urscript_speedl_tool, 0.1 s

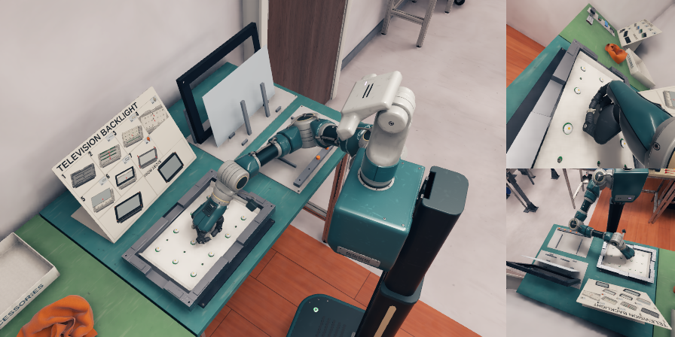R -141 1185 729, -5 100 -6, -72 -8 -69, 2, tips 18 34 106, 18 57 109, 7 45 63, -10 43 56, -22 42 51. Base. Camera 1205, -1 76 65, 100 1 0

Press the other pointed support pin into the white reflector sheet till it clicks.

speedl(in_tool([0.000, 0.000, 0.010, 0.00, 0.00, 0.00]), a=5)
rq_move(254)
set_thumb([0.006, 0.025, -0.011])
set_index([0.009, -0.020, -0.019])
set_middle([0.000, 0.000, 0.000])
set_ring([0.000, 0.000, 0.000])
set_little([0.000, 0.000, 0.000])
set_base([0.000, 0.000, 0.00])
